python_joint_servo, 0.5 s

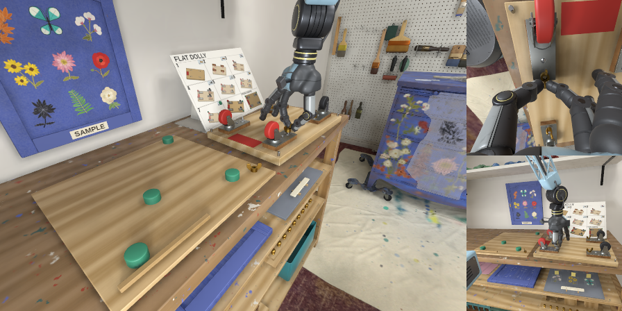R joints 32 32 -11 119 22 27 -38, 500 -350 73, 9 -2 -100, 92 -39 9, 2, tips 0 -13 176, 30 97 175, 0 13 178, -30 97 175. Torso joints 497. Base. Camera 357 304 321, 42 -77 -48, -89 -46 -4
arm.servo_j([0.567, 0.565, -0.200, 2.083, 0.381, 0.470, -0.665])
arm.gripper.move(0.002)
arm.move_thumb(0.000, -0.013, 0.176)
arm.move_index(0.030, 0.097, 0.175)
arm.move_middle(0.000, 0.013, 0.178)
arm.move_ring(-0.030, 0.097, 0.175)
torso.move(0.497)
base.move(0.000, 0.000, 0.000)

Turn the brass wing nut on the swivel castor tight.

arm.gripper.move(0.031)
arm.move_thumb(0.000, -0.029, 0.176)
arm.move_index(0.030, 0.118, 0.162)
arm.move_middle(0.000, 0.027, 0.178)
arm.move_ring(-0.030, 0.119, 0.161)
